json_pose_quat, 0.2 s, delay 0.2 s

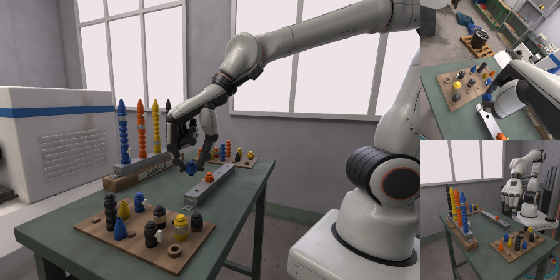R 371 330 953, -1 1 -100, 57 82 1, 9, tips 21 45 176, 22 86 178, 10 63 89, -14 60 80, -31 60 72. Base. Camera -11 609 1108, 73 -65 -20, -66 -75 1
{"arm": {"position": [0.371, 0.330, 0.953], "rotation": [0.005, -0.301, -0.954, -0.004], "gripper": 0.009, "thumb": [0.021, 0.045, 0.176], "index": [0.022, 0.086, 0.178], "middle": [0.010, 0.063, 0.089], "ring": [-0.014, 0.060, 0.080], "little": [-0.031, 0.060, 0.072]}, "base": [0.000, 0.000, 0.000]}

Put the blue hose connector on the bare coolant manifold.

{"arm": {"position": [0.414, 0.281, 0.911], "rotation": [0.002, -0.318, -0.948, -0.001], "gripper": 0.000, "thumb": [0.023, 0.061, 0.171], "index": [0.025, 0.069, 0.172], "middle": [0.009, 0.063, 0.089], "ring": [-0.015, 0.061, 0.079], "little": [-0.030, 0.059, 0.073]}}
